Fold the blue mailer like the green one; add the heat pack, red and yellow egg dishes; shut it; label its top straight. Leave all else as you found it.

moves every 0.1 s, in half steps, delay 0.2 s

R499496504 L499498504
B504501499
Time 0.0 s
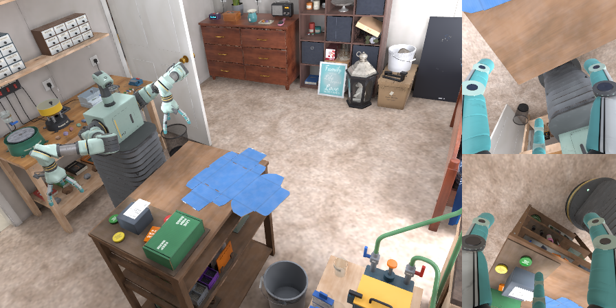C537 R260757554500600500548500588142t500418647i571541647m429541647e320714586 L385742660500600501452500412142t500582647i571459647m429459647e393695728

B514504495
B527509491
B537512488
R513498500 B540512487
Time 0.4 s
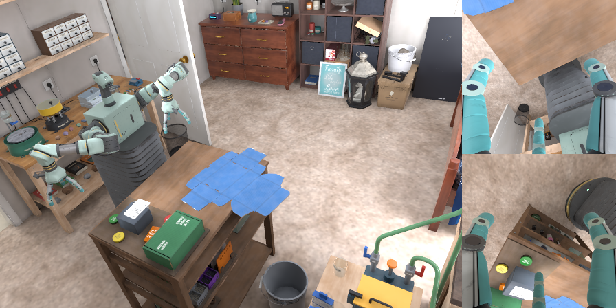C537 R262757554501600500550500587142t500418647i571541647m429541647e324714584 L388741657500600501451501413142t500582647i571459647m429459647e399695726

B537511488
B528509491
B514505496
hold
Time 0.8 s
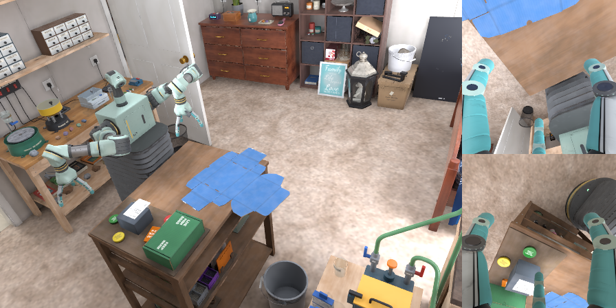C537 R276757550499600500552500585142t500418647i571541647m429541647e336714579 L406743649499600501448500415142t500582647i571459647m429459647e415695718

hold
hold
hold
hold
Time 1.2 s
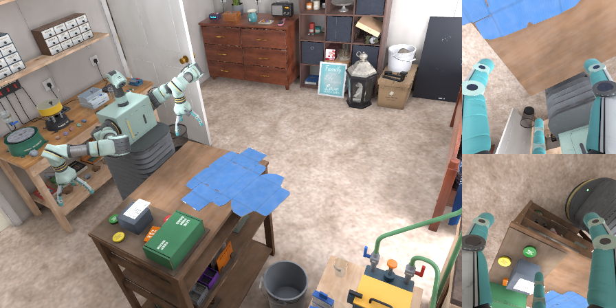C537 R274757552500600500553500585142t500418647i571541647m429541647e336713579 L403741651500600500448500415142t500582647i571459647m429459647e416695718

hold
hold
hold
hold
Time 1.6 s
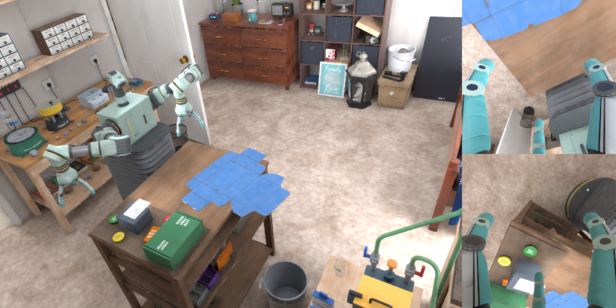C537 R276757551500600500552500585142t500418647i571541647m429541647e337714579 L405742650499600501448500415142t500582647i571459647m429459647e416695718

hold
hold
L517504513495480502500
L532512523490458505500
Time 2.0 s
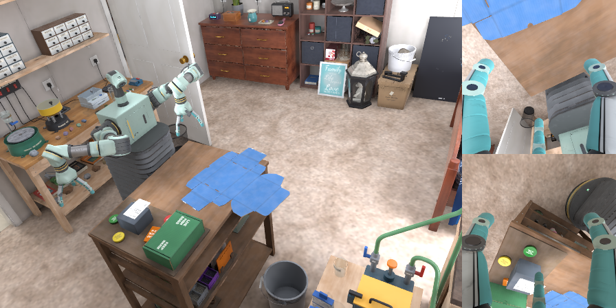C537 R275757551500600500553500585142t500418647i571541647m429541647e336714579 L404742650500600501448500415142t500582647i571459647m429459647e416695718

L553518535486436510500
L566522541484422513500
L571526543483414517500
L571528543484412520500
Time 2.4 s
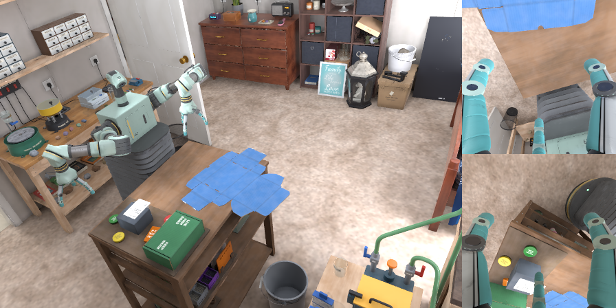C537 R275757551500600500552500585142t500418647i571541647m429541647e336714579 L413745655496600492482492402142t500582647i571459647m429459647e422702728

L572528541485412522500
L571526543488412527500
L571526543489414530500
L573526544490416533500
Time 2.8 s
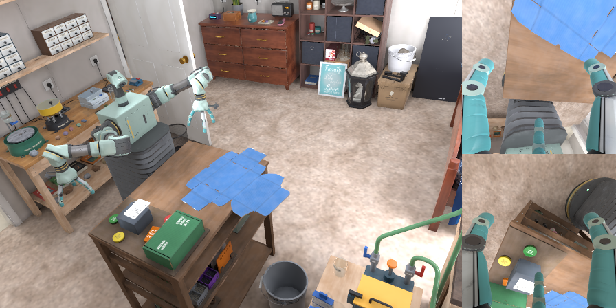C537 R275757551500600500553500585142t500418647i571541647m429541647e336714579 L427751662490597478540484410142t500582647i571459647m429459647e427713742

L573528544491416535500
L572528541493416538500
L572528541494418540500
L572528541496420541500
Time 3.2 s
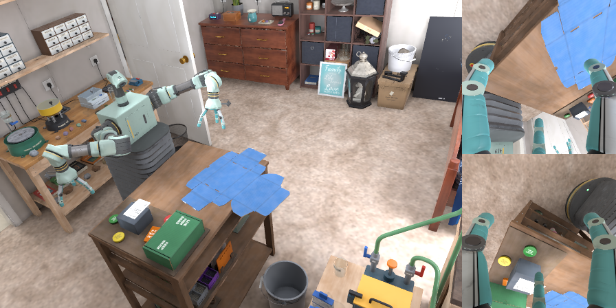C537 R275757551500600500553500585142t500418647i571541647m429541647e336714579 L441757669484592465584495446142t500582647i571459647m429459647e429724754

L571526543496422545500
L568526542498424546500
L559522537497436542500
L547518528498450533500
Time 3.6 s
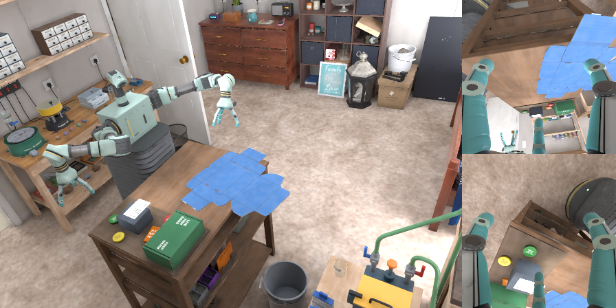C537 R275757551500600500553500585142t500418647i571541647m429541647e336714579 L454762677479586453598522495142t500582647i571459647m429459647e429732760

R497498501 L528510517499470521500
hold
hold
hold
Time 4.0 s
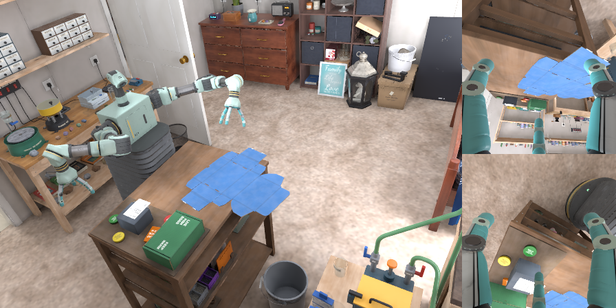C537 R275757551500600500552500585142t500418647i571541647m429541647e336714579 L461765680477582447591537517142t500582647i571459647m429459647e429735762

hold
hold
L496496500
hold
L495494502
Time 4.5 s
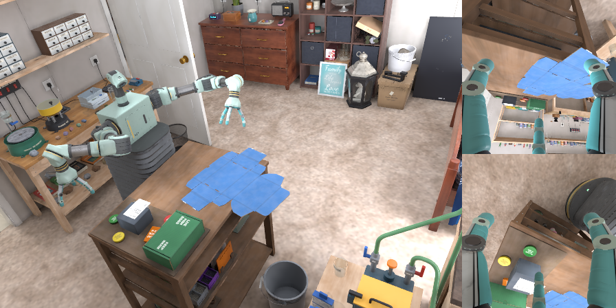C537 R275757551500600500553500585142t500418647i571541647m429541647e336714579 L461765680477582447591537517142t500582647i571459647m429459647e429735762

L497496503
hold
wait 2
R500496500499498502500
R503494499500494504500
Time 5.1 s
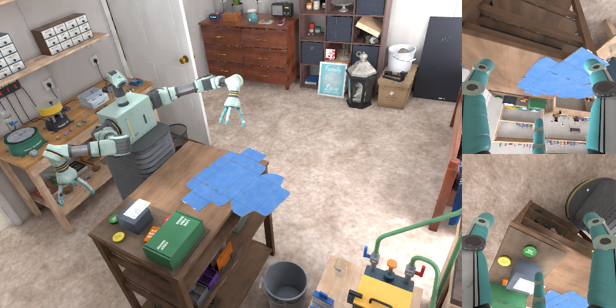C537 R275757551500600500553500585142t500418647i571541647m429541647e336714579 L461764680477582447591537517142t500582647i571459647m429459647e429735762

R506490496502490507500e513514505
R511486493503484510500e517520506
R516482491504480512500e523526508
R521478491505476515500e527528512
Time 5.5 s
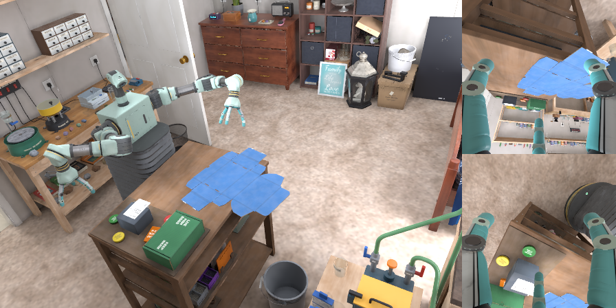C537 R276756550496600501547501588142t500418647i571541647m429541647e338715580 L461764681477582447591537517142t500582647i571459647m429459647e429735762

R528476489506472519500e531532515
R534474489507466522500e534536519
R541474487510462525500e539544523
R550474486513458528500e537548522
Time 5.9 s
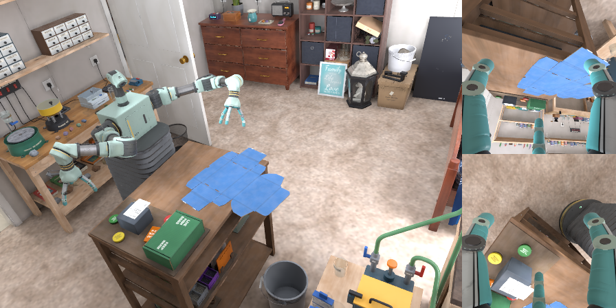C537 R280752548485599503533503594142t500418647i571541647m429541647e342719582 L461764680477582447591537517142t500582647i571459647m429459647e429735762

R561476486516456532500e541556528
R571478488517452534500e540562530
R580482491520450537500e542566537
R591488495524446539500e542574543
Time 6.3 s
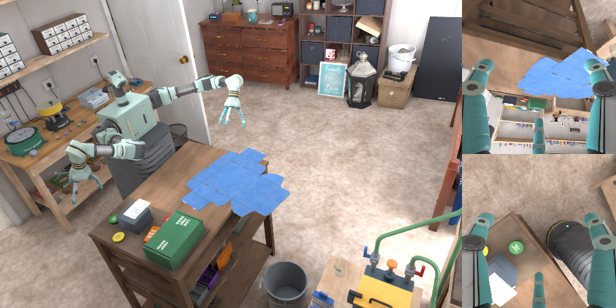C537 R290747546466594504506497600142t500418647i571541647m429541647e349728586 L461764680477582447591537517142t500582647i571459647m429459647e429735762

R603496499529444543500e540574547
R613506505532442546500e537580550
R623518513534442551500e537586563
R632528523537444556500e531590567
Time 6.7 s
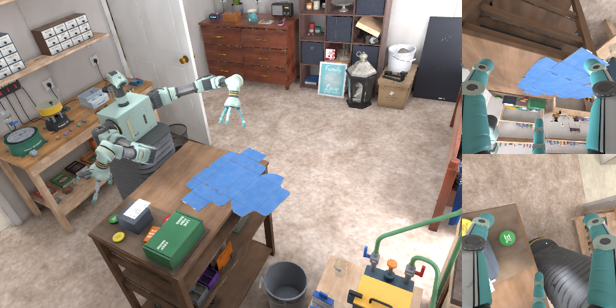C537 R308745545440580502474478594142t500418647i571541647m429541647e356741594 L461764681477582447591537517142t500582647i571459647m429459647e429735762

R632536534531450560500e524594568
R619528542511466562500e514588561
R587502541475488557500e504572542
R550470533438510546500
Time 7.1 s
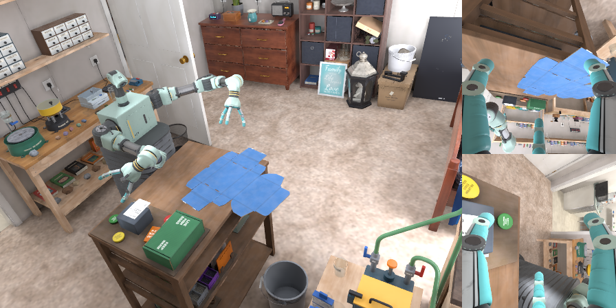C537 R332750549415553491458446573142t500418647i571541647m429541647e362758606 L461765681477582447591537517142t500582647i571459647m429459647e429735763

R516448525414520530500
R501438522404522522500
R497438525402520517500
R500440528398516518500e487512483
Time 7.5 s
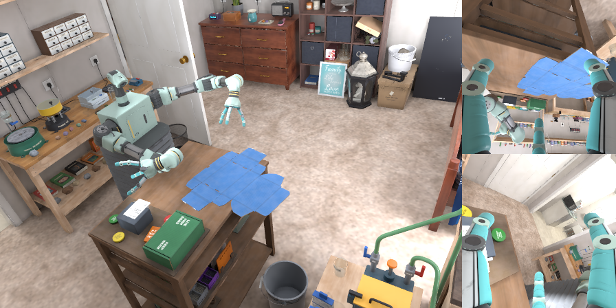C537 R342744555404521482476470592142t500418647i571541647m429541647e362770611 L461764681477582447591537517142t500582647i571459647m429459647e429735763

R505442534396512517500
R508446537392508520500
R512450543392504520500e482514480
R517456547390500521500e483514483
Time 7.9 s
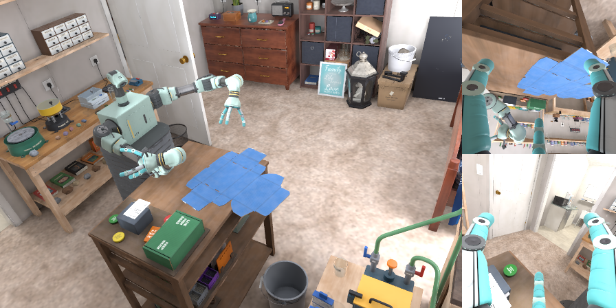C537 R343731562401495486485541590142t500418647i571541647m429541647e357775606 L461765681477582447591537517142t500582647i571459647m429459647e429735763

R521462553389494523500e484514486
R524470556388490527500e480518484
R527476559387486529500e480516484
R530484562388482531500e478518484
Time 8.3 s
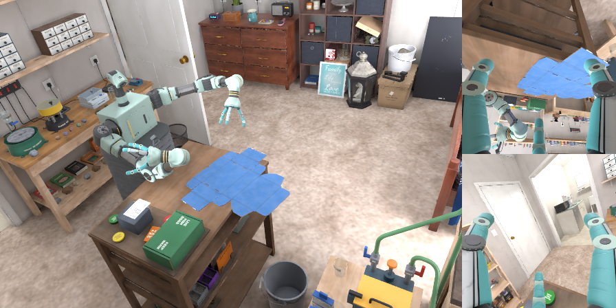C537 R347724571403475493475584548142t500418647i571541647m429541647e354777603 L461765681477582447591537517142t500582647i571459647m429459647e429735763

R530492564387478535500e477518481
R525496567386478537500e472516477
R515502569385480541500e467512467
R505504572382486544500e458508457 L496496499
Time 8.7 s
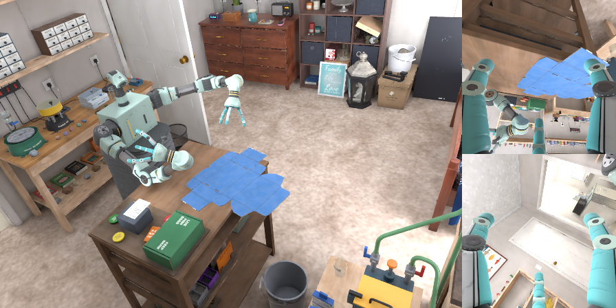C537 R355721585412453510453582467142t500418647i571541647m429541647e348782598 L461765681477582447591537517142t500582647i571459647m429459647e429735763

R493510576378496547500e447502446
R485520575373506549500e436494436
R482534572374516554500e424486427
R485552565374524560500e416480427
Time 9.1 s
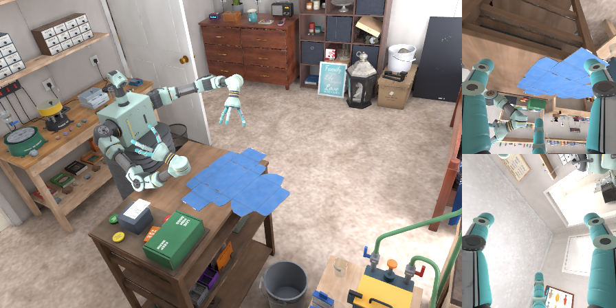C537 R356723600426451546440517422142t500418647i571541647m429541647e337783587 L461764681477582447591537517142t500582647i571459647m429459647e429735762

R490568552378530564500e411474429
R493584536385534569500e409472435
R496596518392540573500e407470440
R496606500398544575500e407464447
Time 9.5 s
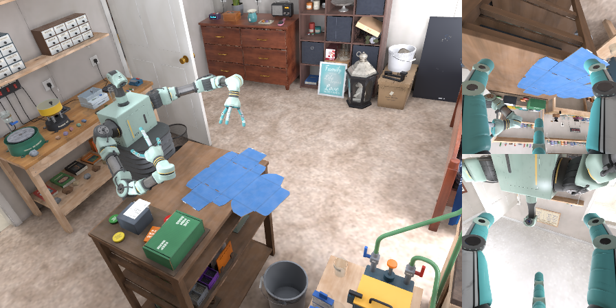C537 R355736611454480586439436453142t500418647i571541647m429541647e320779574 L461764681477582447591537517142t500582647i571459647m429459647e429735762

R504616484402550575500
R535626479412552566500
R577614492432538539500e510460489
R613590518455516511500e573462510
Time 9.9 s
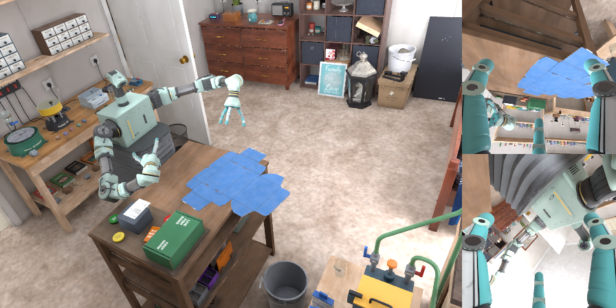C537 R358760610482525595476405521142t500418647i571541647m429541647e304772565 L460764680477582447591537517142t500582647i571459647m429459647e429735762

R629566543469496491500e610458526
R629554556475488482500e622460539
R619546559473484480500e619454546
R608542555469484480500e611450552
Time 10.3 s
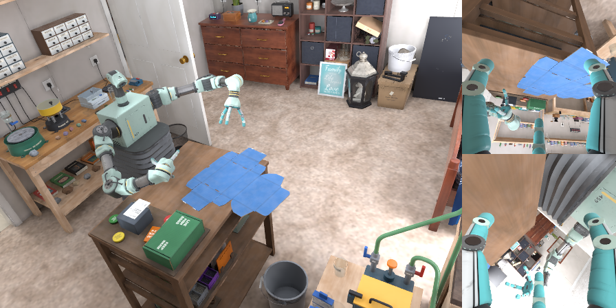C537 R381776615485547587479413544142t500418647i571541647m429541647e321765569 L461765680477582447591537517142t500582647i571459647m429459647e429735762

R599540549467484479500e603446555 L496496500500500500500
R590536539465484481500e594442558
R583534530463482480500e584442561
R578534520461482479500t500492497e577444562
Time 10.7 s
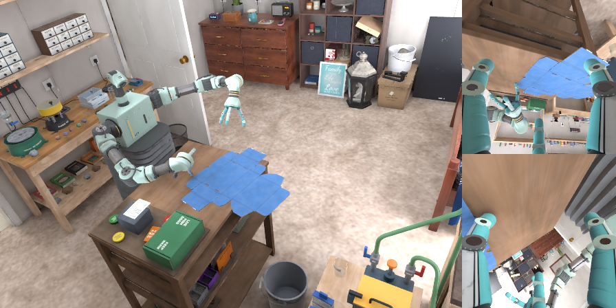C537 R398783623483563576465425556142t500423648i571541647m429541647e336758576 L461764681477582447591537517142t500582647i571459647m429459647e429735762

R572532512460482481500t500487496e570448564
R567526503462482482500t500482495e560450563
R561520497464482482500t500479494e556460563
R557514491466482483500t500477492e546458562
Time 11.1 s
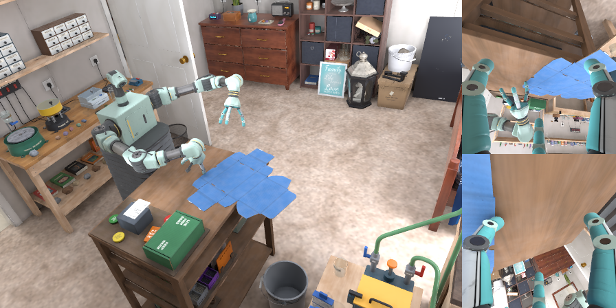C537 R414789626485585551449450569139t500431650i571541647m429541647e353743589 L461765681477582447591537517142t500582647i571459647m429459647e429736762

R550506486467484486500t500482492
R544492484469486486500
R538478484469486486500t500505502
R531476486471488487500t500510504
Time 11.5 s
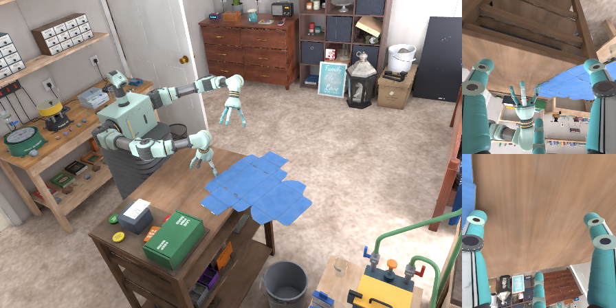C537 R425791623490595528437472572142t500407642i571541647m429541647e360735599 L461765680477582447591537517142t500582647i571459647m429459647e429736762

R528476487474490488500t500510504
R526476486478490490500e520474544
R522478487480492491500t500502501e515476535
R516480487483494494500e512482532
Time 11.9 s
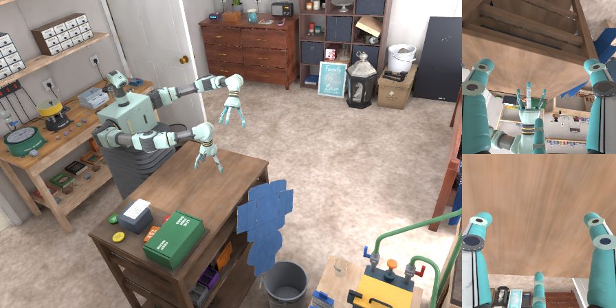C537 R432787619496599511430489571142t500417646i571541647m429541647e364729607 L461764681477582447591537517142t500582647i571459647m429459647e429735762

R510484491487494495500e510488529
R507486494491496497500e508496524
Re506500517
R498496499
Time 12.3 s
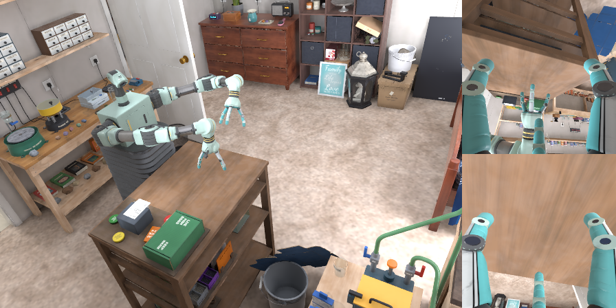C537 R435784617499600502427498569142t500418646i571541647m429541647e365726610 L461765681477582447591537517142t500582647i571459647m429459647e429735762

R496498499498500499500
hold
R494498500
hold
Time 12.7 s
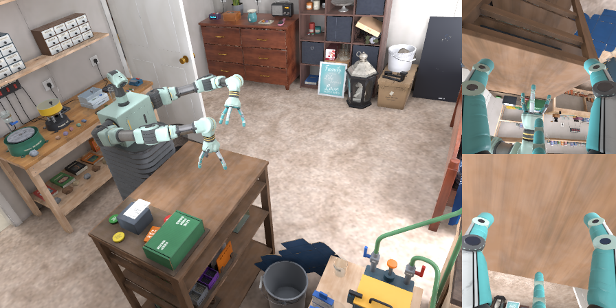C537 R436783617500600500427500568142t500418646i571541647m429541647e365725611 L461765681477582447591537517142t500582647i571459647m429459647e429735762

R480488497501506498500 L502488511506492500500
R453474494501520498500 L516474532515480501500
R419454487500536500500 L532458559526466499500
R391438483502548501500 L543442580535452498500
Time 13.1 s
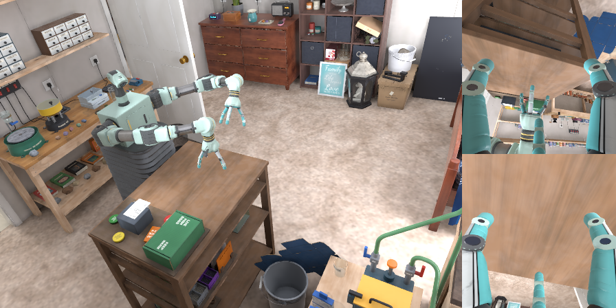C537 R433782616500600500430500572142t500418646i571541647m429541647e362723606 L462763683479584449590537523142t500582647i571459647m429459647e429733763

R375428482502556501500 L549434593538442495500
R369426480502560501500 L553432598537436492500
R369426480502560501500 L556434597534434489500
R372426478502560501500 L558434598532434488500
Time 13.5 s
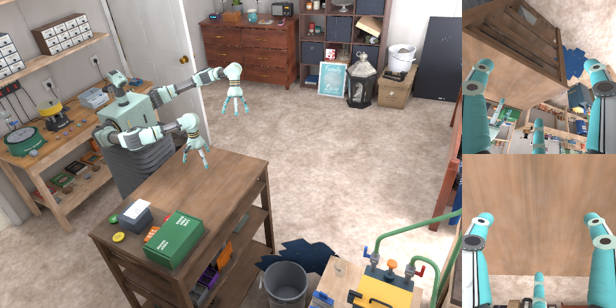C537 R412770613501600500459501591142t500418646i571541647m429541647e345714587 L472752700496594465576525560142t500582647i571459647m429459647e426721766

R372426478501560503500 L546446579526446488500
R369426480501560503500 L523466547516468491500
R379432481501556503500 L506486517
R397440484501548503500
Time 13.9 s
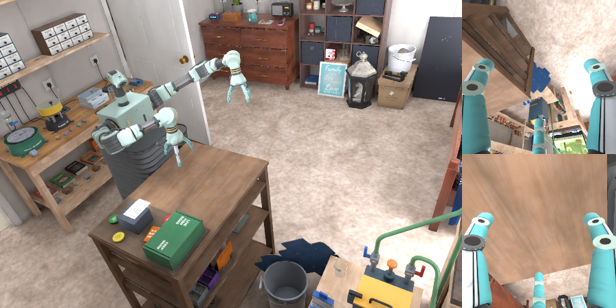C537 R388756609501600500497500600142t500418646i571541647m429541647e326707575 L482743715512598483551509586142t500582647i571459647m429459647e423712766

R429458489501534503500
R463478495
hold
hold
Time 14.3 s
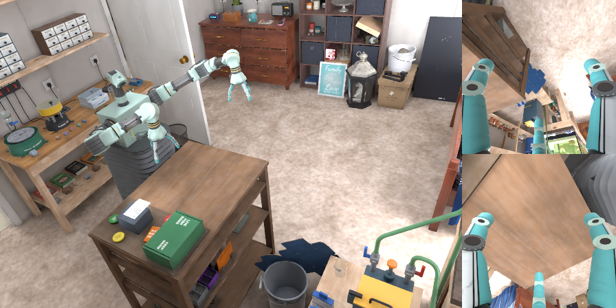C537 R374748606501600500520500598142t500418646i571541647m429541647e315703571 L482742716513598484550508586142t500582647i571459647m429459647e423712766

hold
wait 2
R496496500
R494494500 L496496499
hold
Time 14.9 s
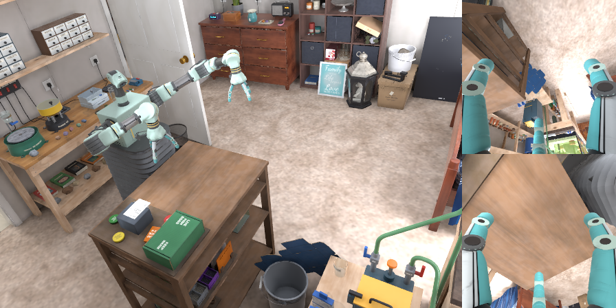C537 R373748606500600500520500598142t500418646i571541647m429541647e314703571 L482743716513598484550508586142t500582647i571459647m429459647e423712766

hold
hold
R467500486500504500500 L464494487503514499500
R434504471500508500500 L432492471507530498500
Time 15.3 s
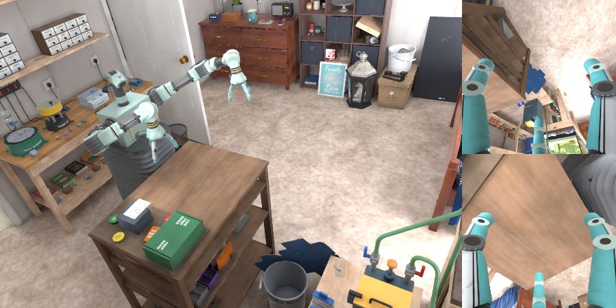C537 R373747606500600500520500598142t500418646i571541647m429541647e314703571 L482743716513598484550508586142t500582647i571459647m429459647e423712766

R394506452500512500500 L393488454511546498500
R371506444500514500500 L369486443514556497500
R359508437500514500500 L358488439514564497500
R359508437500516500500 L358488439513566499500
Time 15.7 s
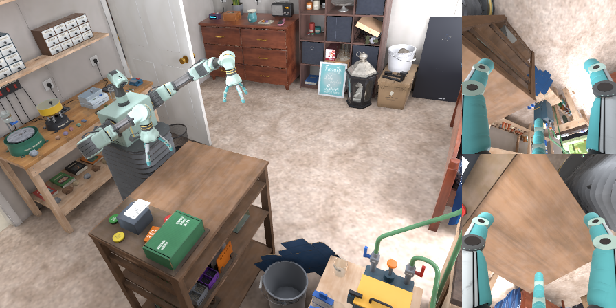C537 R363748602500600500525500597142t500418646i571541647m429541647e303705567 L472742711511598485564504577142t500582647i571459647m429459647e422711769

R361510438500516500500 L360490440513566500500
R363508439499516502500 L360490440512566502500
R362508441499516502500 L360490440511566504500
R366508442499514502500 L360490440511566504500
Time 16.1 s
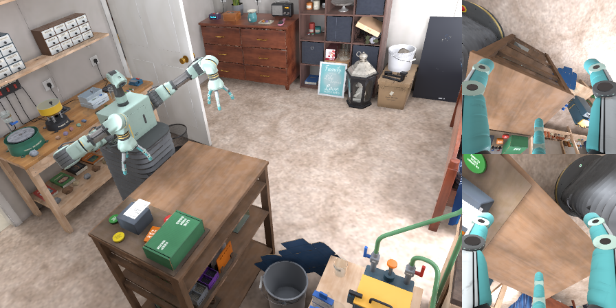C537 R334751588501600500536500593142t500418646i571541647m429541647e268715562 L442740699508599491592496539142t500582647i571459647m429459647e421706766

R386506452499512502500 L360490440511564504500
R416504463499510502500 L364490441511564506500
R454500481 L382490450508556507500
L408492462504544506500
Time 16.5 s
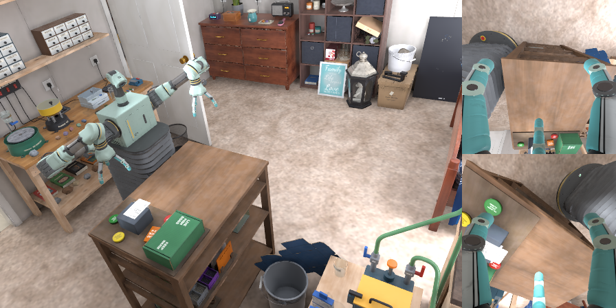C537 R310752578501600500544499590142t500418646i571541647m429541647e247727566 L416738687503600497600496497142t500582647i571459647m429459647e421701753

L446496480503526503500
hold
L495498502499502502500
hold
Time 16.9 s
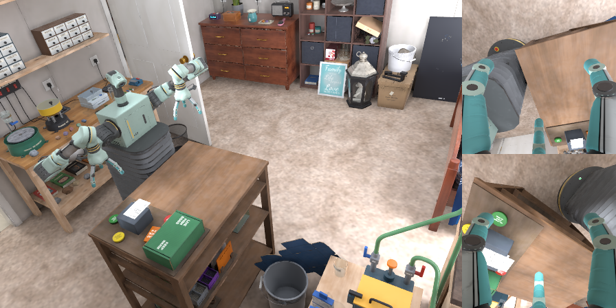C537 R306753576500600500545500589142t500418646i571541647m429541647e246728566 L400737680501600501596500471142t500582647i571459647m429459647e421698744

hold
hold
L501498503
R501496503 L503500503
L505500504
